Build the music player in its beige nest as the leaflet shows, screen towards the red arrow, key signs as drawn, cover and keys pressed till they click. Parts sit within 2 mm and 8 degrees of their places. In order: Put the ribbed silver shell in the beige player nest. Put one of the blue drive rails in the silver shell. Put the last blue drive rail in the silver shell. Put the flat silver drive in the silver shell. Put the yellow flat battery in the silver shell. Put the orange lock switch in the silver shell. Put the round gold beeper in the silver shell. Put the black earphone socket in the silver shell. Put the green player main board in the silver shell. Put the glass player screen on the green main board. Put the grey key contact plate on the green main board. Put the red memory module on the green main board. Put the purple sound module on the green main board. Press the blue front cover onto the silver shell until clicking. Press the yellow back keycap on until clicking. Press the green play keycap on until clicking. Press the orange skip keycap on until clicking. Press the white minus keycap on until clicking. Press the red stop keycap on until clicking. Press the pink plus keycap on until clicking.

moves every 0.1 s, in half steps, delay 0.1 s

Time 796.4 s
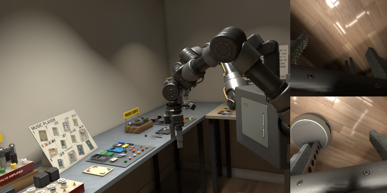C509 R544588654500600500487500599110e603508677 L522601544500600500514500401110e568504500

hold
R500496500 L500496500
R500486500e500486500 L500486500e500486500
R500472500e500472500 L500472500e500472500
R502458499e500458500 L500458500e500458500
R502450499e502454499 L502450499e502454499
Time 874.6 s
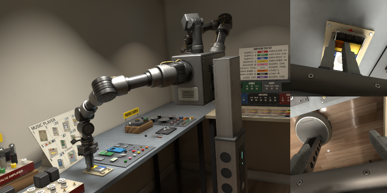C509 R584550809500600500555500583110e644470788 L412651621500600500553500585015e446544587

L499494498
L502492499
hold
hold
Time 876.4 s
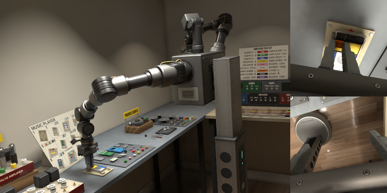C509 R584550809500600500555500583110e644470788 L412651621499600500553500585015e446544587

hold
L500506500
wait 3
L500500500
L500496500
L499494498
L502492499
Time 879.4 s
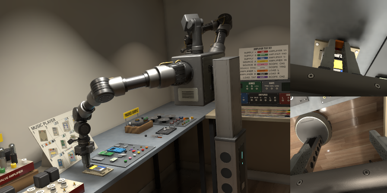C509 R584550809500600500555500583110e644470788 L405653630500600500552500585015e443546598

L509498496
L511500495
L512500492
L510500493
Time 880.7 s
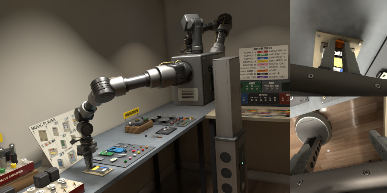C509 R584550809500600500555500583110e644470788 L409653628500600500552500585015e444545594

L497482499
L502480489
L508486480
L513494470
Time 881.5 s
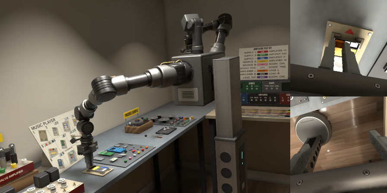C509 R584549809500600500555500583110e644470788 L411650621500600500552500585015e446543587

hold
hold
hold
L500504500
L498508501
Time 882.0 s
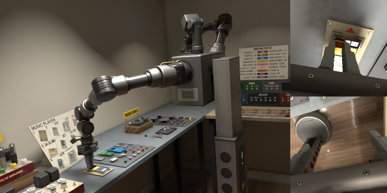C509 R584550809500600500555500583110e644470788 L412650621500600500552500585015e447543587

L498510501
L500508500
hold
L500502500
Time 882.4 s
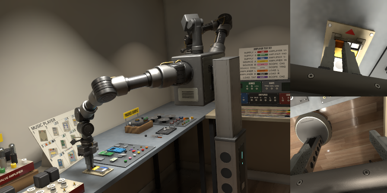C509 R584550809500600500555500583110e644470788 L412652621500600500552500585015e446544587

L500502500
hold
hold
L500500500500500500504
hold
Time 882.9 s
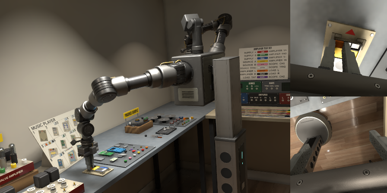C509 R584550809500600500555500583110e644470788 L412652621500600500552500585015e446544588

hold
hold
hold
hold
L500490500
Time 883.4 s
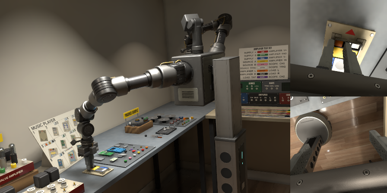C509 R584550809500600500555500583110e644470788 L412652621500600500552500585019e446544588

L501480502
L508468512
L521466524499500498503
L541474547
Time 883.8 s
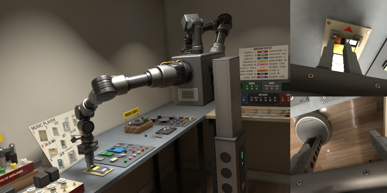C509 R584549809500600500555500583110e644470788 L413648622500600500552500585019e447543586

L561488570e490490521
L577498591e484498537
L588500605e477502556
L595500610500500500500e477508566
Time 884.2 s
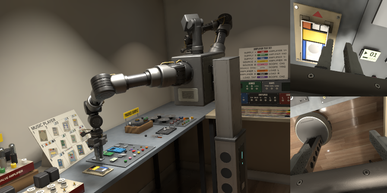C509 R584549809500600500555500583110e644470788 L425645637500600500552500585022e445541590

L596500612e475510581
L596500612e475514593
L595502610e477510606
L595500610
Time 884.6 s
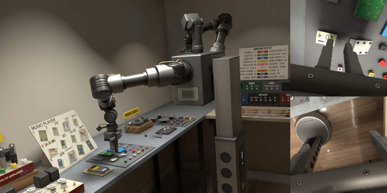C509 R584550809500600500555500583110e644470788 L444646658500600500552500585022e441542605

L593498611
L596500612
L593502608
L585504600e516516626
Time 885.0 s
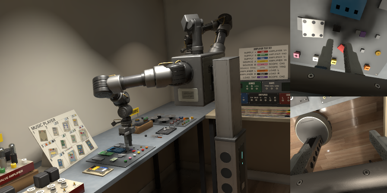C509 R584549809500600500555500583110e644470788 L463646680500600500552500585022e439546630

L576510586e523518614
L556514563e522518584
L538518542e518520556
L519516521
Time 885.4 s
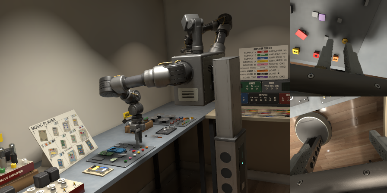C509 R584550809500600500555500583110e644470788 L477648695500600499552501585022e443549653

L507510510
hold
L500500500
hold
hold
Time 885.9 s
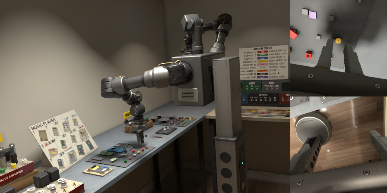C509 R584550809500600500555500583110e644470788 L478649697500600500552500585022e444551656

L499510498
L499520498
L499524498
L500520500
L500514500
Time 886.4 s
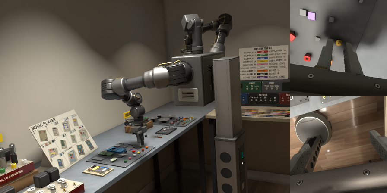C509 R584550809500600500555500583110e644470788 L478652697500600500552500585022e445554656

L500508500
L500504500
hold
hold
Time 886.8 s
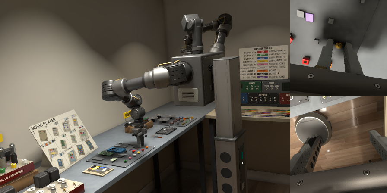C509 R584550809500600500555500583110e644470788 L478654697500600500552500585022e445555656

L500500500500500500489
hold
hold
hold
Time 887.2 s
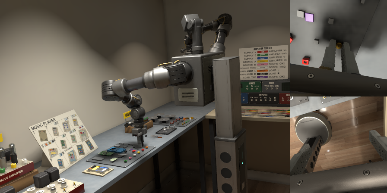C509 R584550809500600500555500583110e644470788 L478655697500600500552500585012e445555656

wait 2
L500490500
L499480498
L491468489
L482464476
L460464454
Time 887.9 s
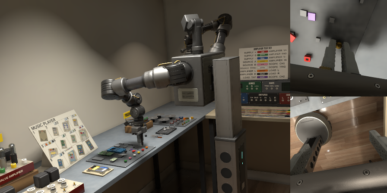C509 R584550809500600500555500583110e644470788 L478651697500600500552500585012e444553655

L443472432
L421484410e476470384
L414496399e484478374
L409500395e491478367
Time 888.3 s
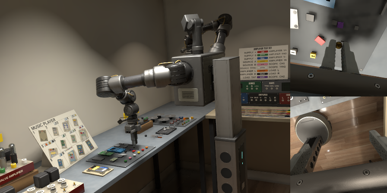C509 R584550809500600500555500583110e644470788 L467646685500600500552500585012e440547640

L408500393
L407498396
L409500395
L409500395
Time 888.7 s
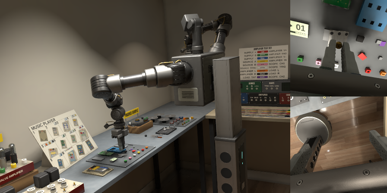C509 R584550809500600500555500583110e644470788 L449645665500600500552500585012e439543614

L408500393e523486408
L407500396e522486425
L408500398e521492438
L419506407e516498456
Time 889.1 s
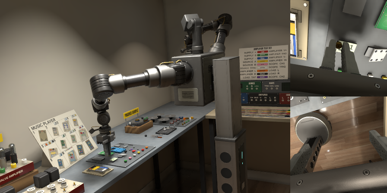C509 R584550809500600500555500583110e644470788 L430646644501600500552500585012e443541596

L429514418
L446520437
L462520458
L481516479
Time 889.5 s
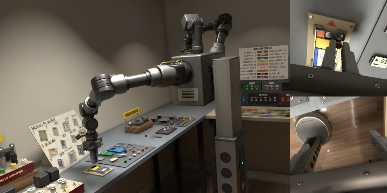C509 R584549809500600500555500583110e644470788 L416648628501600500552500585012e445542589

L493510493
hold
hold
hold
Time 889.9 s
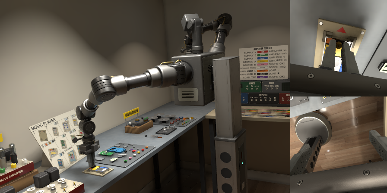C509 R584550809500600500555500583110e644470788 L413650625500600500552500585012e446543589

L500502500
L500506500
L500508500
L500508500
hold
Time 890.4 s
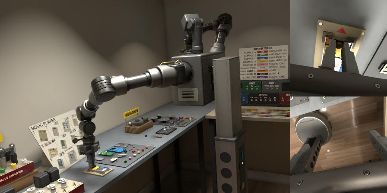C509 R584550809500600500555500583110e644470788 L413651625500600500552500585012e445544589

L500502500
hold
hold
L500500500500500500504
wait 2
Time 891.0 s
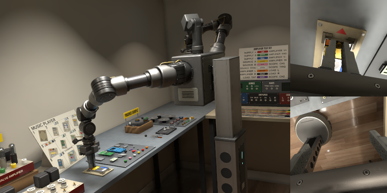C509 R584550809500600500555500583110e644470788 L413652625500600500552500585012e445544590

hold
hold
hold
L500490500
L501480502
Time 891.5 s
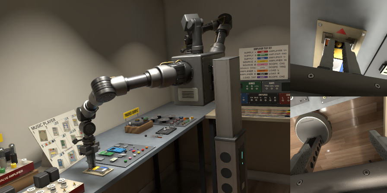C509 R584550809500600500555500583110e644470788 L413652625500600500552500585016e445544590

L508468509
L520466523500500500508
L535474546
L553490568500502500500
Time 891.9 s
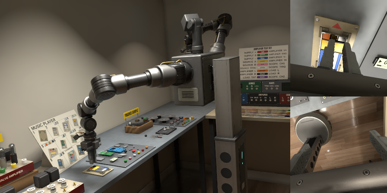C509 R584549809500600500555500583110e644470788 L416646628500600500552500585016e446541588

L569498589e483498543
L577500602e478500560
L581500607e478504568
L582500606e478510579
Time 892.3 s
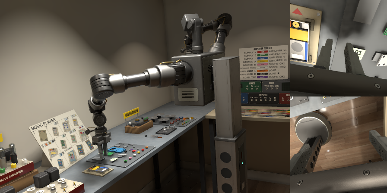C509 R584549809500600500555500583110e644470788 L429645645500600500553500585024e443541596

L583500608500502500500e479512591
L581500605e481508599
L575502595
L565500584
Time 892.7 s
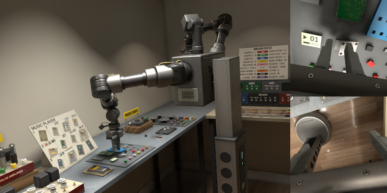C509 R584550809500600500555500583110e644470788 L447646668499600500554501584024e439543618

L549506563
L533512543502502499500
L516510521
L506508508
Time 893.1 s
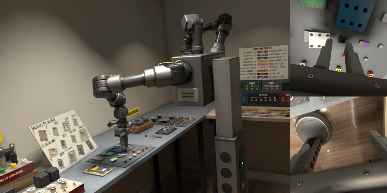C509 R584550809500600500555500583110e644470788 L454647677500600500554500584024e439546627

L501504502
hold
hold
L500510500500496500500
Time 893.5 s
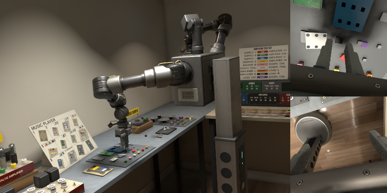C509 R584549809500600500555500583110e644470788 L455648678500600500554500584024e439546629

L500518500500492500500
L500522500
L498520501500496500500
L498516501
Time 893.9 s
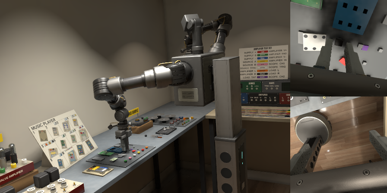C509 R584550809500600500555500583110e644470788 L455651678500600500551500586024e439549629

L500510500
hold
hold
L500500500500500500489
hold
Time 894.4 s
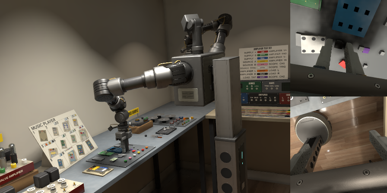C509 R584550809500600500555500583110e644470788 L455653678500600500551500586024e439550629

hold
hold
L500500500500500500497
hold
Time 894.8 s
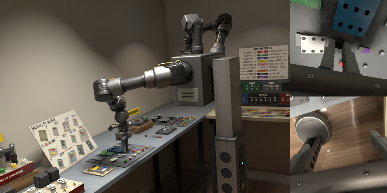C509 R584550809500600500555500583110e644470788 L455653678500600500551500586014e439550630

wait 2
L500490500
L499480498
L492468491
L485464477
L469472456
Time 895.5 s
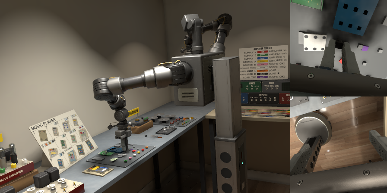C509 R584550809500600500555500583110e644470788 L454649678500600500551500586014e439548628

L450484435e501474430
L435496416
L425498405500502500500
L423500398
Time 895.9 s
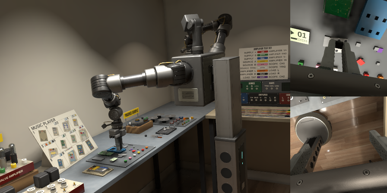C509 R584550809500600500555500583110e644470788 L445645667500600500551500586014e439543616

L423500398
L422500400e521490424
L423500402e520490436
L430506409e519494449
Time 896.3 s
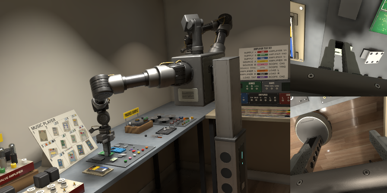C509 R584549809500600500555500583110e644470788 L430646647500600500551500586014e442542598

L441514422e515502464
L456520441500502500500
L468522459
L484514479
